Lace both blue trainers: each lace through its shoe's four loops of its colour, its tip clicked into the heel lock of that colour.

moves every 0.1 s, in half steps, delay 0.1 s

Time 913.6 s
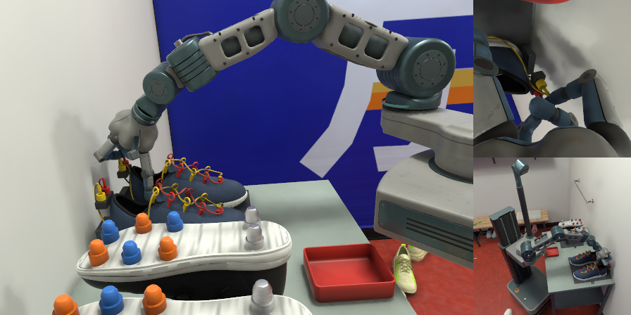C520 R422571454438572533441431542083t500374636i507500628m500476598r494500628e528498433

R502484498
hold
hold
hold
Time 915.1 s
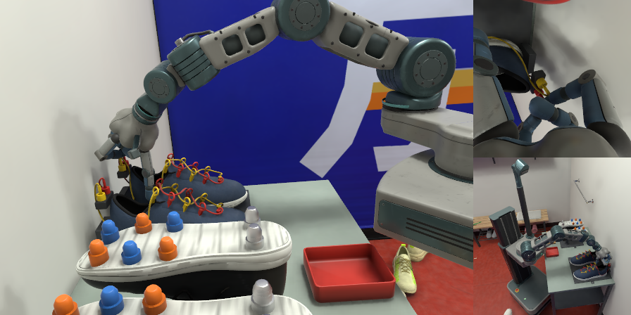C520 R423571454438571533442430542083t500374636i506500628m500476598r493500629e528497432

R500518502e500514502
R502520502e494508499
R502524502
R500526502i493500495
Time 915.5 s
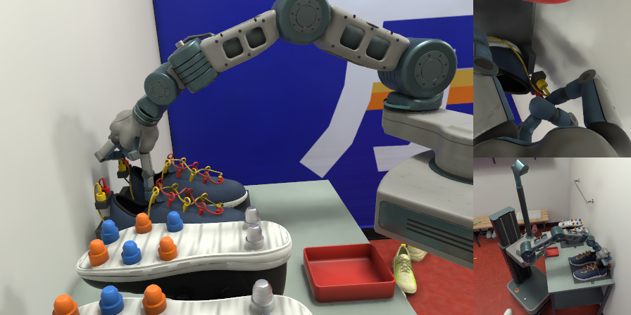C520 R422572454438571533442430542083t500374636i506500627m500476598r493500627e528499433

R502526500
R502528500
hold
hold
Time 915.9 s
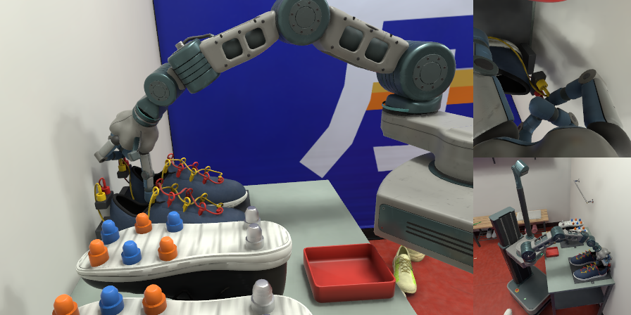C520 R422572455438571533442430542083t500374636i506500627m500476598r493500627e528499433

R502522498
R502516498
R500510498
R500502500
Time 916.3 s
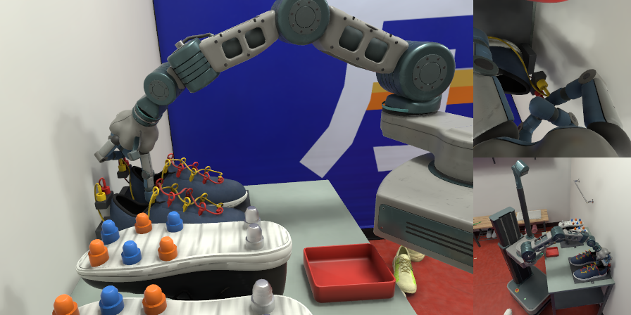C520 R422572454438571533442430542083t500374636i506500627m500476598r493500627e528499433

R500494500
R502488500
R502486498
R502486498
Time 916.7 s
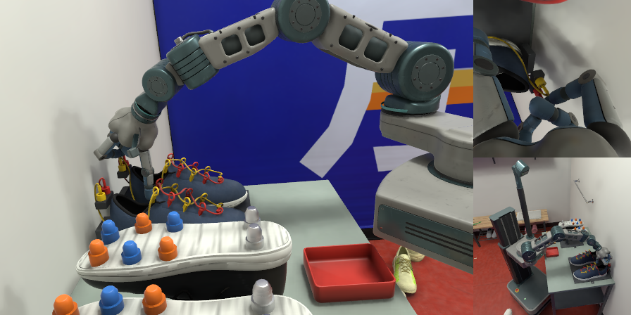C520 R422570454439572533441431542083t500374636i507500629m500476598r493500629e528498432

R502492500
hold
hold
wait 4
R506492501
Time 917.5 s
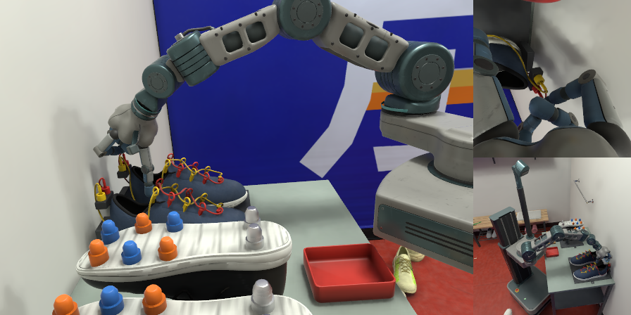C520 R423569454439572533441431542083t500374636i507500629m500476598r493500629e529497432

R514480500
R524464501
R531452498
R538446501500498498500
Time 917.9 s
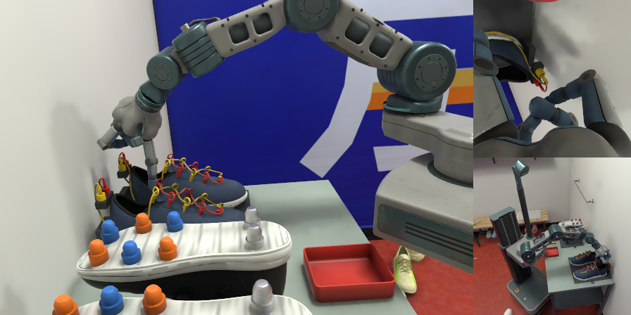C520 R426563454439572533441431542083t500374636i507500629m500476598r493500629e532494433

R547448498499496496500
R561458496497492492500
R578470492498486486500
R594480490497478477500
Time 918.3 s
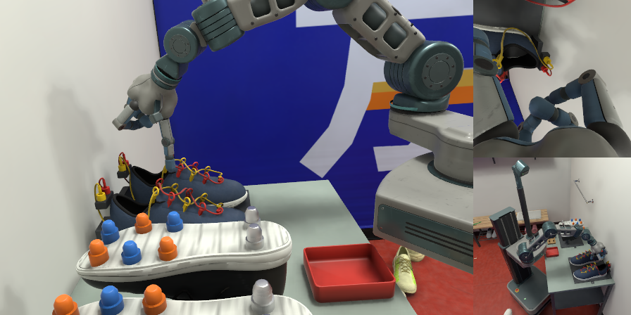C520 R438553453440574530437433539083t500374636i507500629m500476598r493500629e543485435

R603488487497474473500
R607492488500472472500
R609494486502470472500
R609494486502470472500
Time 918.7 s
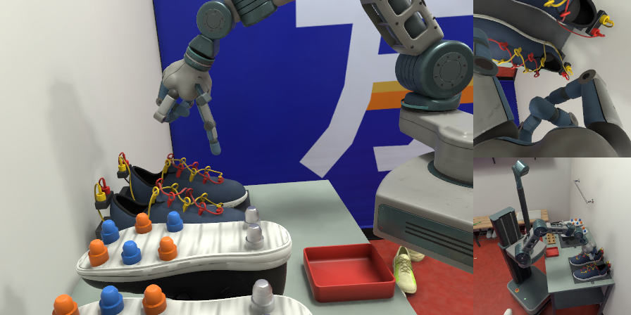C520 R460551451450584519420446526083t500374636i507500629m500476598r493500629e559475439

R607492488504470472500
R603492487508470473500
R597494487507472475500
R574496490507480481500
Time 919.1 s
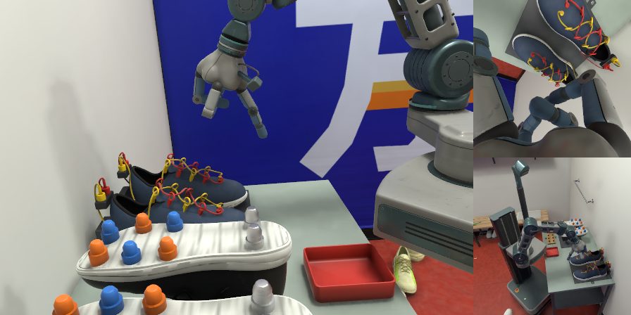C520 R482549448462592514408462504083t500374636i507500629m500476598r493500629e574468440

R547498494506486487500
R523500497
R506500499501498496500
hold
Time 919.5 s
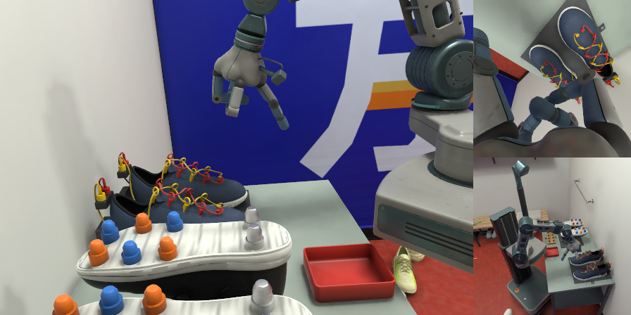C520 R492549447468594514405468495083t500374636i507500629m500476598r493500629e581466440

hold
R500500500i493500494m500500501r507500494
Rt500504504i500500503m500506516r500500503
Rt500514511i530500527m500529549r470500527
Rt500524517i563500533m500584563r435500533
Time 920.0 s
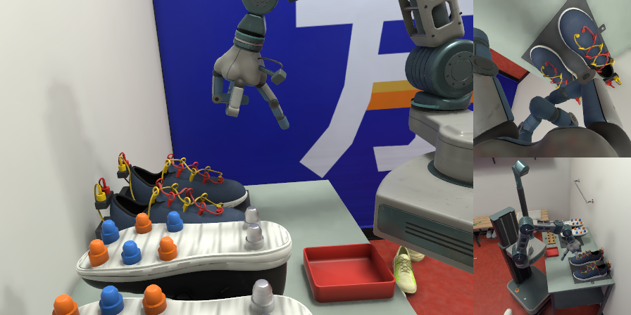C520 R492549447469594513405469495083t500375637i507500630m500477601r493500630e580466440

Rt500525516i574500523m500600546r421500522
Rt500519511i563500505m500582518r440500505
Ri536500496m500545498
Ri517500496m500527493r485500496
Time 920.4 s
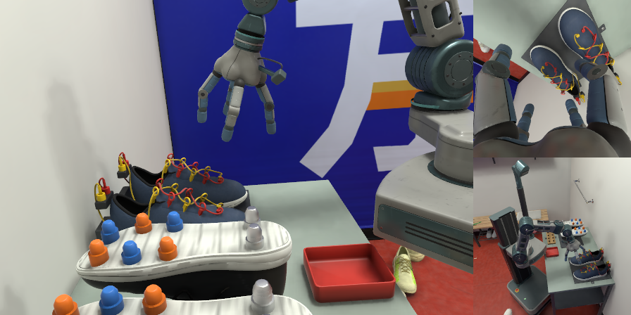C520 R491549447469594513405469495146t500402655i577500662m500567664r420500662e580466440

hold
Rr497500499
hold
hold
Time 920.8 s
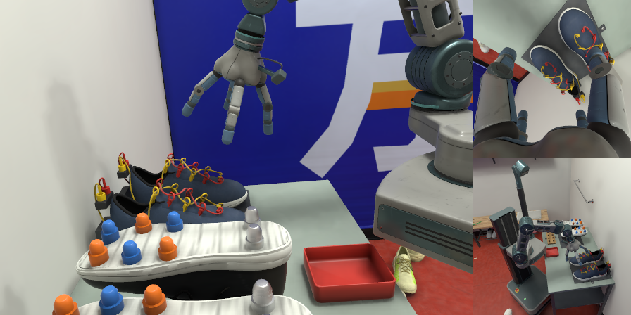C520 R491549447469594513405469495161t500406658i593500658m500592658r406500658e580466440

hold
hold
hold
hold
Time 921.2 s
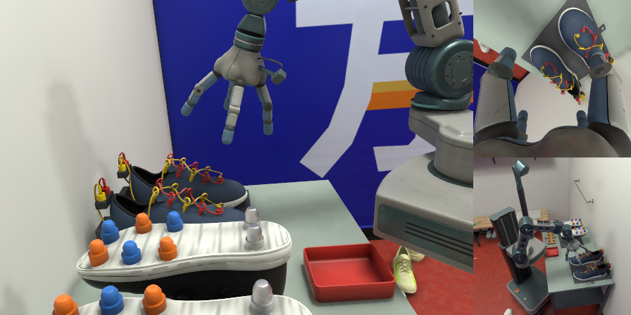C520 R491549447469594513405469495161t500406658i593500658m500593658r407500658e580466440

hold
hold
hold
hold
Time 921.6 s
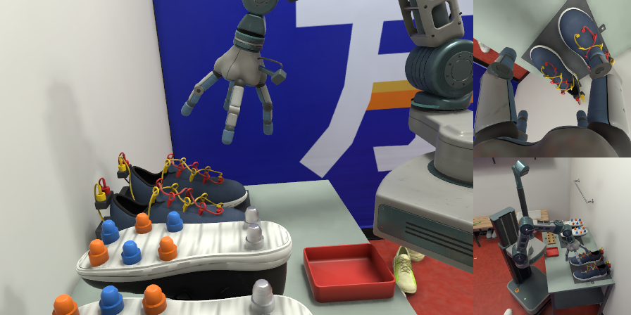C520 R491549447469594513405469495161t500406658i593500658m500593658r407500658e580466440

done
